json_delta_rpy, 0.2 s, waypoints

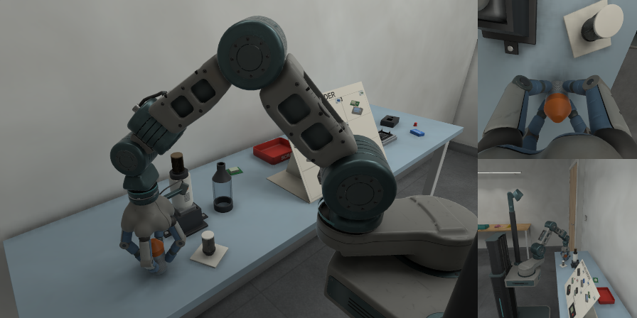R 442 408 800, 0 0 -100, -82 57 0, 34, tips 0 -26 157, 27 0 157, 0 27 157, -27 0 157. Camera -111 568 1322, 72 -52 -46, -59 -80 -3

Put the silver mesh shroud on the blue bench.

{"arm": {"position": {"x": 0.2, "y": -0.4, "z": -2.9}, "rotation": {"roll": 0.3, "pitch": -0.1, "yaw": -0.2}, "grip": 0.12, "thumb": {"thumb_x": 0.0, "thumb_y": 10.5, "thumb_z": -4.1}, "index": {"index_x": -15.2, "index_y": 0.0, "index_z": -6.3}, "middle": {"middle_x": 0.0, "middle_y": -17.3, "middle_z": -7.3}, "ring": {"ring_x": 15.9, "ring_y": 0.0, "ring_z": -6.5}}}
